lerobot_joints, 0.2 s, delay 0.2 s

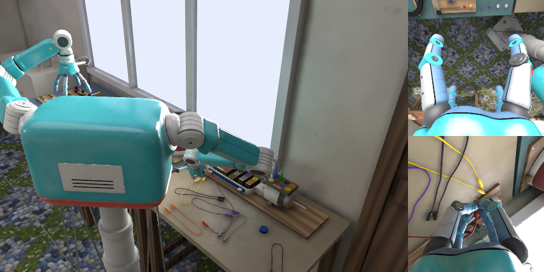R joints 18 59 -60 129 10 -76 103, 350 -287 98, 52 -6 -85, 74 -45 49, 2, tips 0 -2 120, 6 0 123, 0 13 120, -13 0 120. L joints 79 62 -41 108 -77 115 -24, 407 259 474, 1 0 -100, 0 -100 0, 126, tips 0 73 123, 73 0 123, 0 -73 123, -73 0 123. Torso joints 569. Base. Camera -930 -368 1046, 86 4 -50, 5 -100 2
{"right_j1.pos": 18.2, "right_j2.pos": 58.7, "right_j3.pos": -60.5, "right_j4.pos": 129.3, "right_j5.pos": 10.2, "right_j6.pos": -75.9, "right_j7.pos": 103.2, "right_grip.pos": 2, "right_thumb_x.pos": 0.0, "right_thumb_y.pos": -2.4, "right_thumb_z.pos": 120.0, "right_index_x.pos": 5.7, "right_index_y.pos": 0.0, "right_index_z.pos": 122.7, "right_middle_x.pos": 0.0, "right_middle_y.pos": 13.3, "right_middle_z.pos": 120.0, "right_ring_x.pos": -12.9, "right_ring_y.pos": 0.0, "right_ring_z.pos": 120.3, "left_j1.pos": 78.5, "left_j2.pos": 62.2, "left_j3.pos": -41.3, "left_j4.pos": 108.0, "left_j5.pos": -76.6, "left_j6.pos": 115.2, "left_j7.pos": -24.0, "left_grip.pos": 100, "left_thumb_x.pos": 0.0, "left_thumb_y.pos": 72.7, "left_thumb_z.pos": 123.1, "left_index_x.pos": 72.8, "left_index_y.pos": 0.0, "left_index_z.pos": 123.1, "left_middle_x.pos": 0.0, "left_middle_y.pos": -72.8, "left_middle_z.pos": 123.1, "left_ring_x.pos": -72.8, "left_ring_y.pos": 0.0, "left_ring_z.pos": 123.1, "t1.pos": 568.7, "forward.pos": 0.0, "left.pos": 0.0, "turn_left.pos": 0.0}

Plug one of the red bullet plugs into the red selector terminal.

{"right_j1.pos": 32.6, "right_j2.pos": 64.1, "right_j3.pos": -66.6, "right_j4.pos": 122.7, "right_j5.pos": 17.4, "right_j6.pos": -84.7, "right_j7.pos": 79.1, "right_grip.pos": 0, "right_thumb_x.pos": 0.0, "right_thumb_y.pos": 15.8, "right_thumb_z.pos": 105.8, "right_index_x.pos": -26.5, "right_index_y.pos": 0.0, "right_index_z.pos": 93.6, "right_middle_x.pos": 0.0, "right_middle_y.pos": -12.8, "right_middle_z.pos": 100.9, "right_ring_x.pos": 14.2, "right_ring_y.pos": 0.0, "right_ring_z.pos": 100.2, "left_j1.pos": 78.6, "left_j2.pos": 62.2, "left_j3.pos": -41.3, "left_j4.pos": 108.0, "left_j5.pos": -76.5, "left_j6.pos": 115.2, "left_j7.pos": -24.0, "left_grip.pos": 100, "left_thumb_x.pos": 0.0, "left_thumb_y.pos": 72.7, "left_thumb_z.pos": 123.1, "left_index_x.pos": 72.8, "left_index_y.pos": 0.0, "left_index_z.pos": 123.1, "left_middle_x.pos": 0.0, "left_middle_y.pos": -72.8, "left_middle_z.pos": 123.1, "left_ring_x.pos": -72.8, "left_ring_y.pos": 0.0, "left_ring_z.pos": 123.1, "t1.pos": 568.3, "forward.pos": 0.0, "left.pos": 0.0, "turn_left.pos": 0.0}
